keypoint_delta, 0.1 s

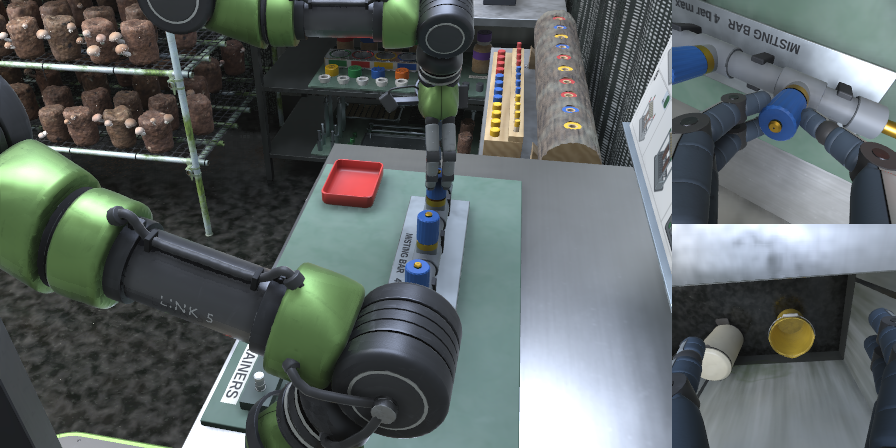R -42 530 295, 0 100 0, 98 0 -21, 126, tips 0 -75 146, 12 74 147, -12 74 147. L 131 500 816, 0 95 -31, 3 31 95, 22, tips 0 20 145, 12 -19 147, -12 -19 146. Base. Camera 617, -2 58 81, 100 4 0

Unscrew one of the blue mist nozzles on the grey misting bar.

R500500500500500500500500500 L476500492528495495561504533t500488496i500511496m500509497 B500500500
